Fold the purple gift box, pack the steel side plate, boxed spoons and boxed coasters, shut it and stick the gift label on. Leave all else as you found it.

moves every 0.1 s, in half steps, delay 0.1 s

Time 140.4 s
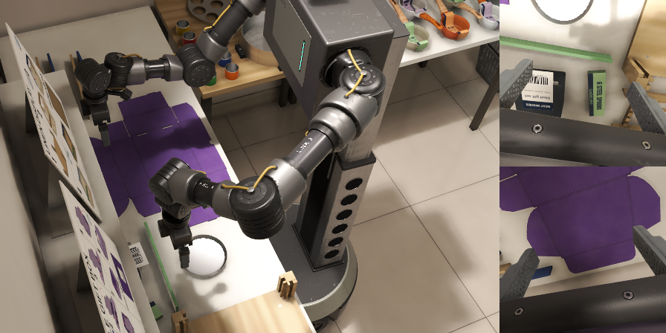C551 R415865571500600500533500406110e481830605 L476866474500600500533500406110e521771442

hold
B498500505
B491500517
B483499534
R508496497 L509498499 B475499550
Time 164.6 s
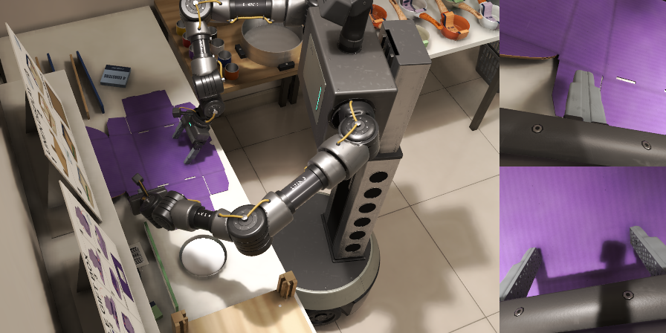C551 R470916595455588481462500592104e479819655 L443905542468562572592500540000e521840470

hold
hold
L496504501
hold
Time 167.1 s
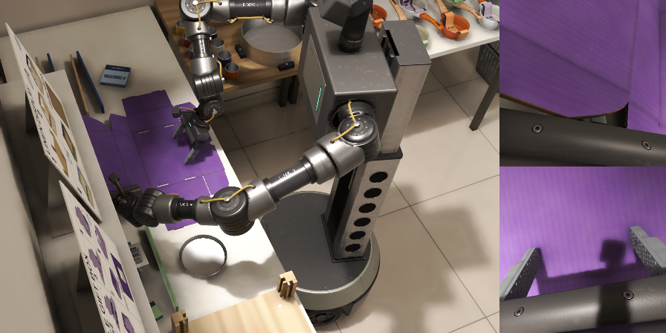C551 R470916595456588482462500592104e479819655 L422906549458554573589508546000e510846489

L562452530510514493500
L569468526506516491500
L573482525503516491500
L576504526498516487500
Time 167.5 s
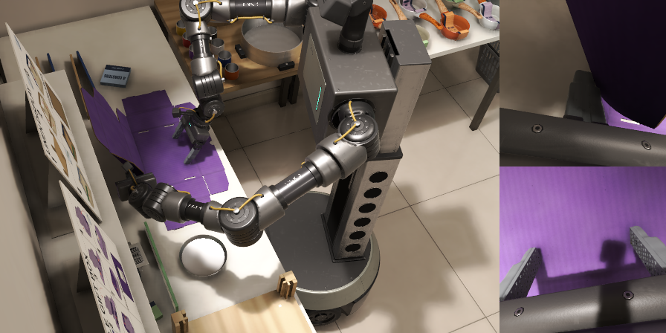C551 R470916595456588482462500592104e480819655 L435896555467551580593502537000e515842479

L575520524491516484500
L572538524481518479500
L567550520470518474500
L556552518469516473500
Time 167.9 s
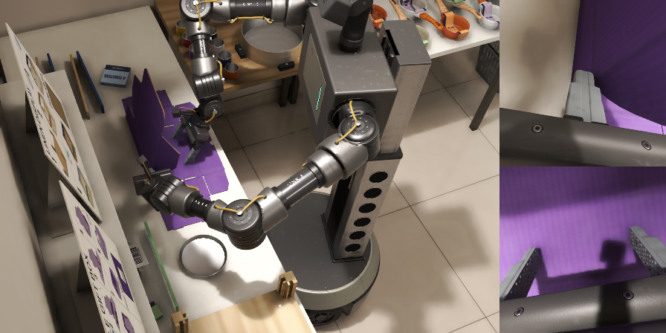C551 R470916595455588482462500592104e480819655 L451900559482560578596494527000e517840475

L543546514471514476500
L533544509478510481500
L525538505485506486500
L497512495499498498500
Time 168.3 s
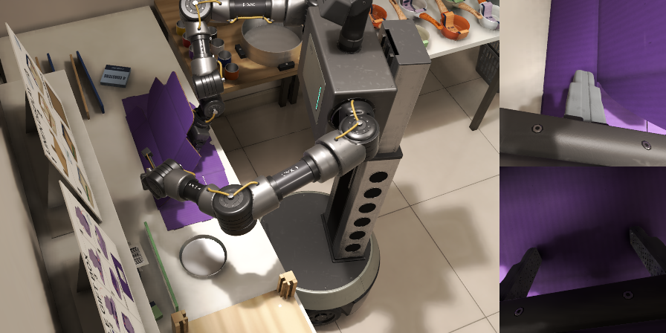C551 R470916595455587481462500592104e479819654 L458906562496574567597485522000e511835482

L467486484512492511500
L436474471520486522500
L421482459520482525500
L420496450515482521500
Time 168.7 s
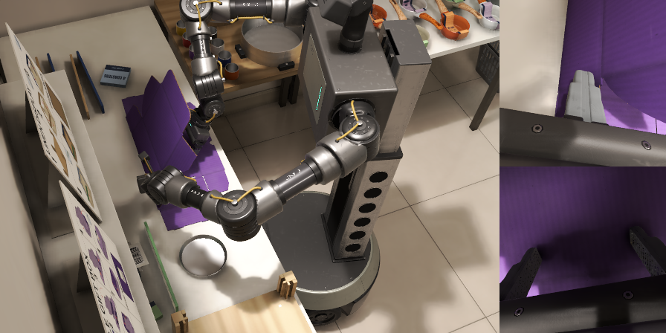C551 R470916595455587481462500592104e479820655 L451903558486568572596492527000e513836479

L430512441509486516500
L449526426
L470532421
L485526442500498500500
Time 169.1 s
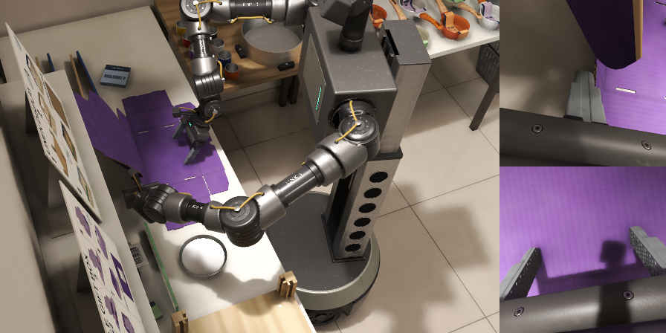C551 R470916595455588482462500592104e480819654 L440904546474562574594499534000e516840477

hold
hold
hold
hold
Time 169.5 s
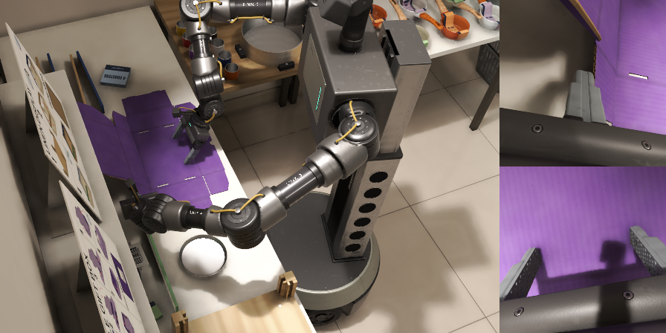C551 R470916595456588482462500592104e479819655 L439906541473561574594499534000e517840476

L512528489485494493500
L529548482474484486500
L534534486478464479500
L535508498492446474500
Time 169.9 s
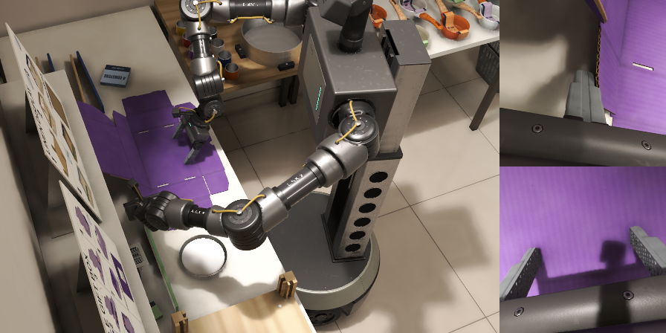C551 R470916595456588482462500592104e479819655 L442911539471570565591499542000e517840475

L527490508500434476500
L521480510504430478500
L517480515511428480500
L514482520516428481500
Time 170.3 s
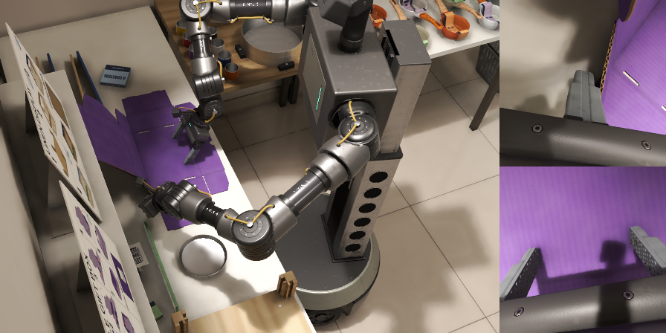C551 R470916595456588482462500592104e479819655 L449908540458576549562485577000e523841468

L510484522518428483500e496508508
L508486526519430485500e485504517
L507486532519428485500
L503488537518428488500
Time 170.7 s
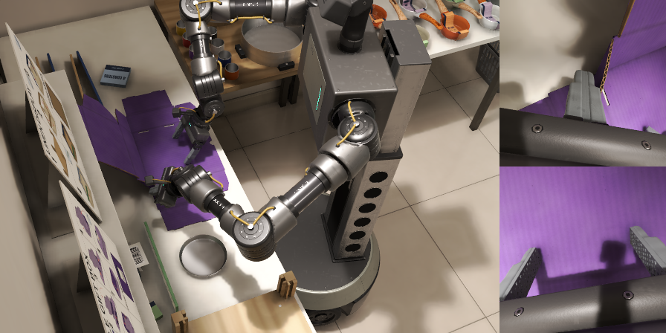C551 R470916595456588482462500592104e479819655 L452904545445576534516470594000e524843468

L501490543513432491500
L497494548505440494500
L488498557493458497500
L478504564480478499500e424468630
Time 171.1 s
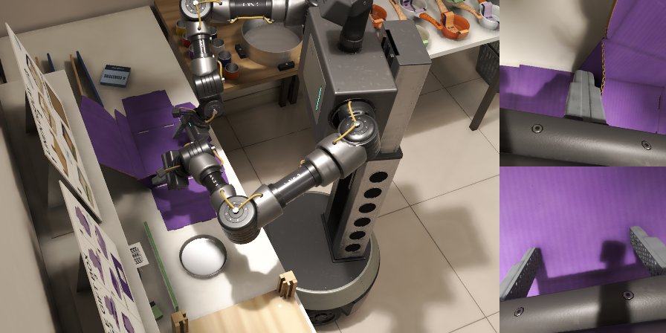C551 R470916595456588482462500592104e479819655 L453902553438577514472462588000e514843481

L469512560474490501500e434458630
L461518553475494503500e449458620
L458526541481498501500e467470593
L457530529487500499500e481486568
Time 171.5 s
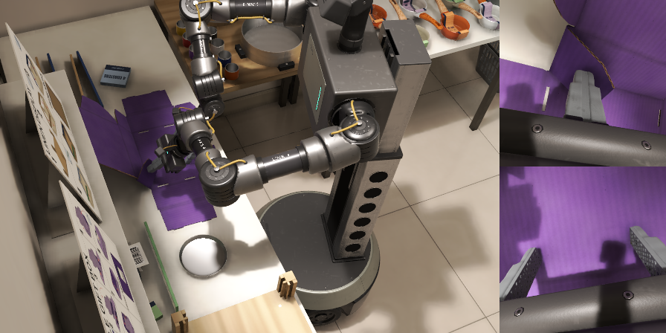C551 R470916595456588482462500592104e479819654 L447904565436577497466475591000e502837505

L458532517
L468526507
L503500491502500499500
L539472476509502499500
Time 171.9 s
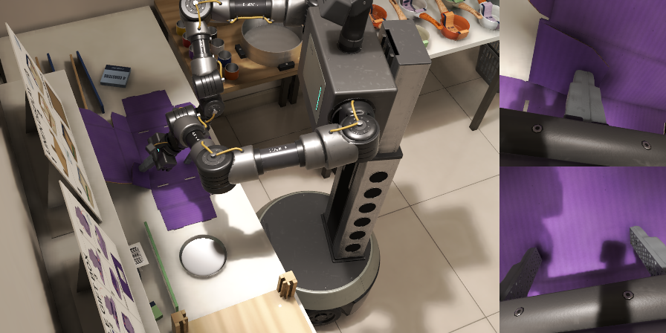C551 R470916595456588482462500592104e480819654 L441909568436577494466479592000e499836515

L550464453517502496500
R500524500 L546476432524504493500
R500512500 L535494423530504487500
R498500501501504494493 L533504424529502482510e564520371
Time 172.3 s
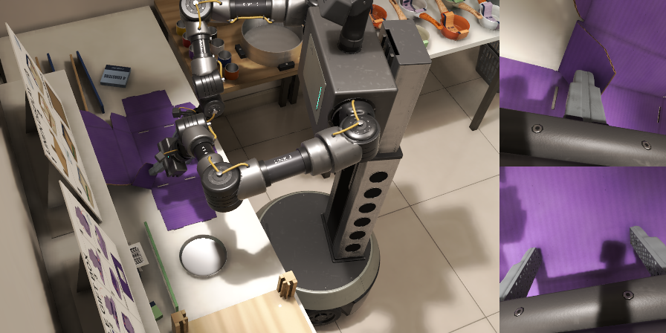C551 R470916595456588482462500592104e480819654 L451902558439579505467469589000e503834499

R491490501498518489500 L555506453523494477507e543510422
R483482500493538483479 L584504488515482473510e510490479
R473482499489564474500 L602500518509474470500e478458525
R464490500486582466484 L606502527506470467510e466430545
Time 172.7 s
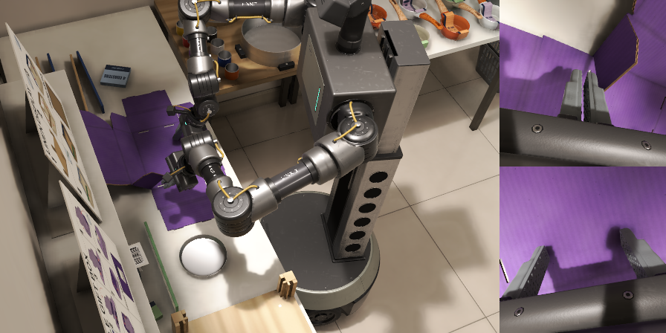C551 R467914595461591487479505598082e479818654 L463903551451586513455462581010e511835483

R458494499484594462500 L602508529505466465500e461414563
R457494498483596461484 L597510535505460465510
R457494498483598461500 L586510555509446467500e457416604
R457496498483598461484 L572510577511432470511e459422625
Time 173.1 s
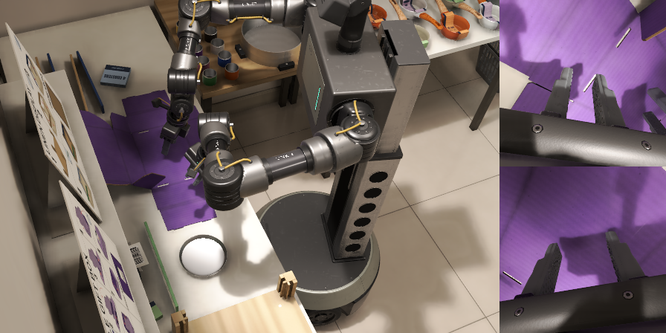C551 R459913594481598495545513588052e480819653 L483904558469595508429472565025e504822493

R457496498483596461500 L555510591511422473500e467452625
R460500498484590462500 L547514601514418474507e477484622
R472516498487562475500 L528518602511420480500e484498618
R489536498495530489500 L517520602506422484505e491516618
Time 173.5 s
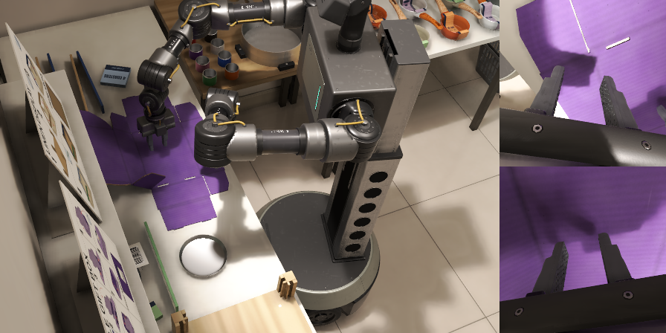C551 R451912594503599489591502541037e480824651 L494907576484599503403483516043e498812517

R498536501499508498500 L504524609501426487500e498534620
R498526501500502500500 L495524603496434491500e504532619
R498518501 L495516567497460495500
R498524501 L496508527499484498500
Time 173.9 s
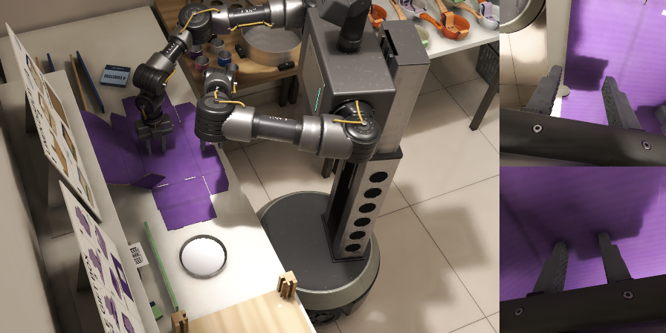C551 R450917594505599487594500534037e480829650 L495911597492600497406491468048e497817541

R498526501
hold
hold
hold
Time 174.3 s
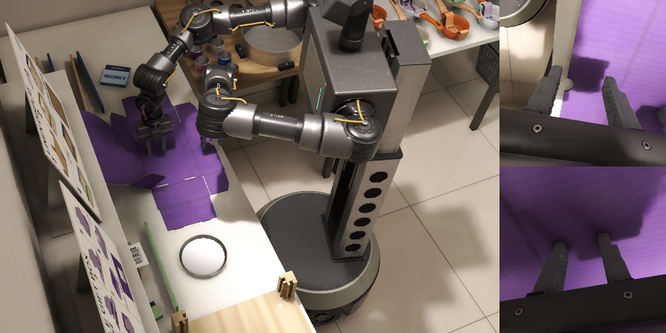C551 R450917594505599487594500534037e481829649 L495912598492600496407491465048e498818546

hold
hold
L494500499
hold
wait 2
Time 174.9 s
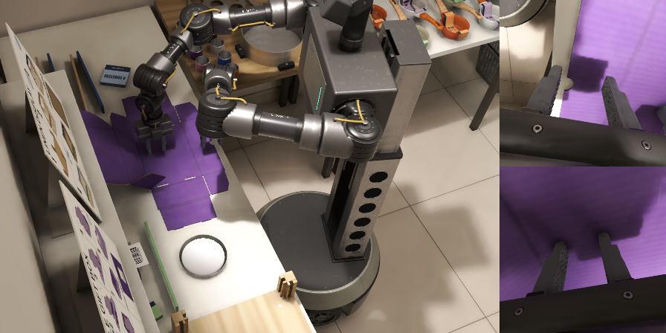C551 R450917594505599487594500534037e481829649 L495911598492600497407491466048e497818546

R498528501 L494520499
L494536499502498499500
R498530501 L494536499
R498532501 L492524498
L489512498
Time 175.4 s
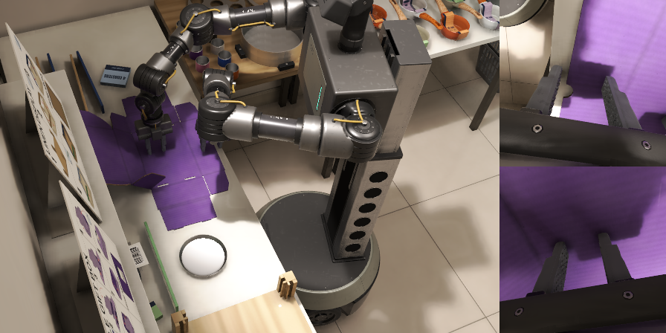C551 R450917594505599487594500534037e481829649 L495916598492600497407491465048e497821545

L483506497
L479502495
L481500494
L485490496
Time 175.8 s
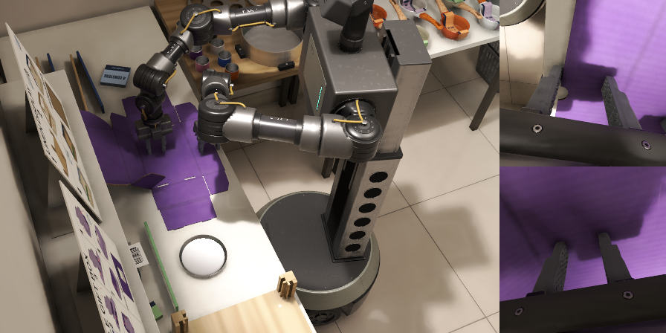C551 R450917594505599487594500534037e481829649 L493917597492600497407491465048e497822545

L484478494
L480464492
L479460490
L492478496499500506500
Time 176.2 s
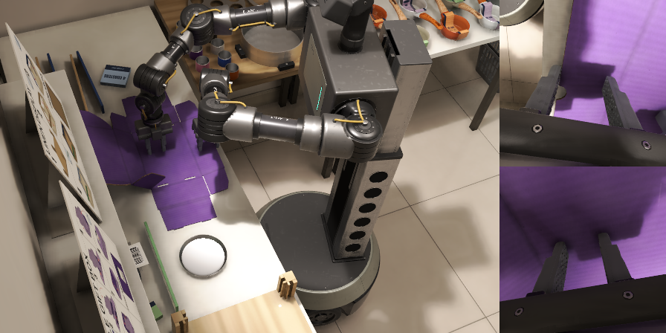C551 R450917594504599487594500534037e481829649 L492913597493600498407492465049e497820544

R494506499 L505518507501500497500
L503526505
hold
hold
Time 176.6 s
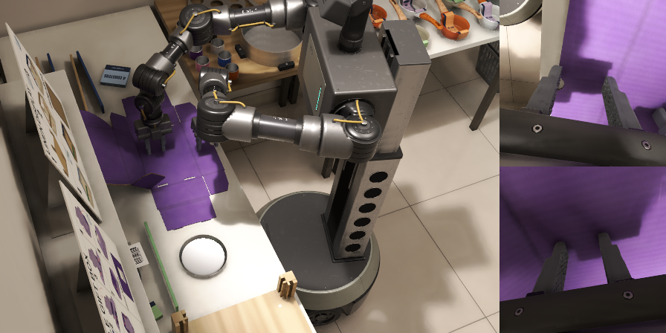C551 R450917594505599487594500534036e481829649 L491913597494600497407493465048e497820544

R500506500
R500508500500500500500
R500514500
R500520500
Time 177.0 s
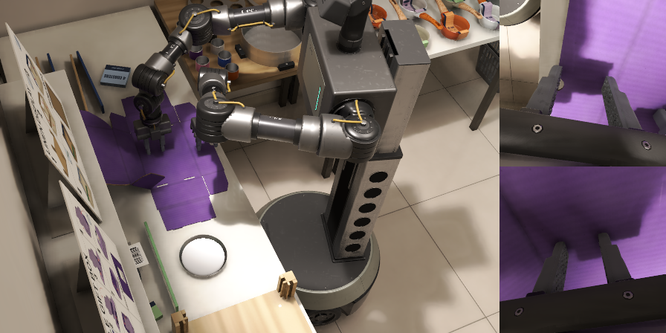C551 R449917594505599487594500534037e481829649 L491913597493600497407493465048e497819543

R500526500
R500528500
hold
L496504501
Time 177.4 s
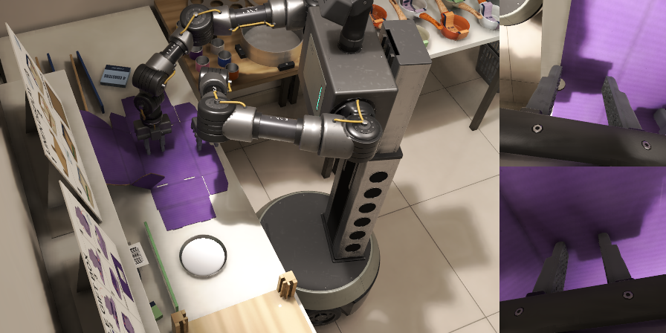C551 R449917594504599487594500534037e481829648 L492913597493600497407493465048e497819543

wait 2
L497506499499502503500
hold
L492490498
L488472496498500501500e500462500
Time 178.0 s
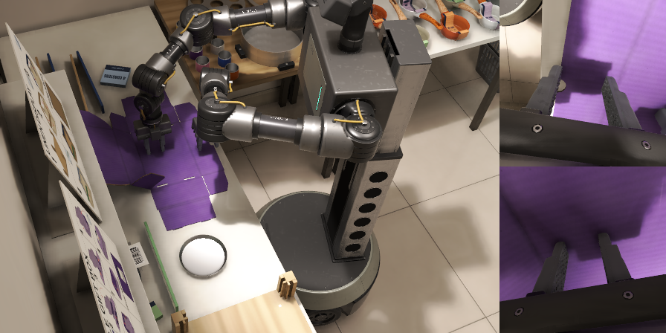C551 R449917594504599487594500534037e481829648 L492913597492600497406491466048e497820544

L502482499498500504500e502456511
R500528500 L521508503497500507500e504480524
L525532490497500509500
L516542477496500512500
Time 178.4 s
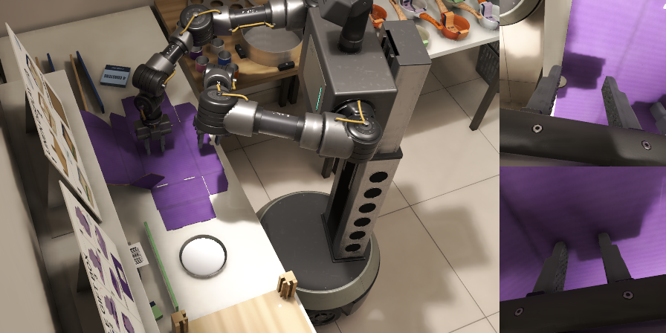C551 R449917594504599487594500534037e481829648 L493910597489599496407488466048e498814546

L499536474
L483514482
L477486491
L479466495502500499500
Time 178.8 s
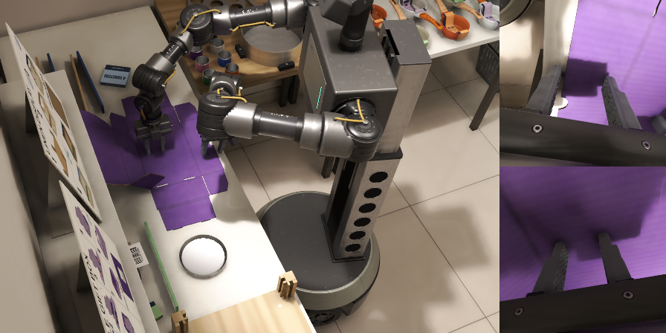C551 R449917594504599487594500534037e481829648 L494916593483598494408482466048e497818545

L473452492506500501500
L465446488509500503500
L454446483513500505500
L445452480516500506500
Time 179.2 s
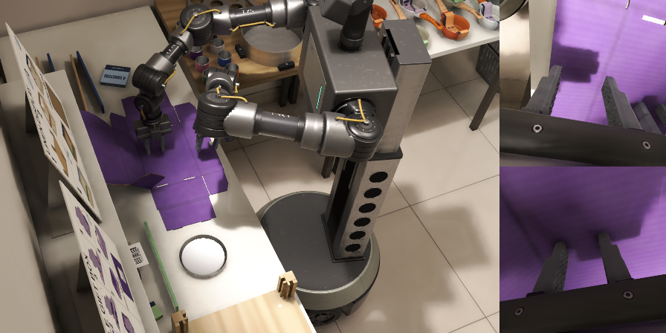C551 R449917594504599487594500534037e481829648 L490907591482598498408482465048e497811540

L434466478515500507500e502476436
L430480475514500510500e504486442
L430496475513498513500
L433510476512498514500
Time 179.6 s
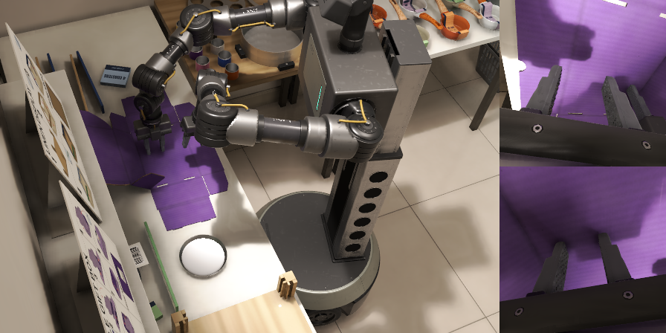C551 R449917594504599487594500534037e481829648 L479899587476597508409481464048e497806527

L438524477511498512500
L445532480508500509500
L459532487
L472530490
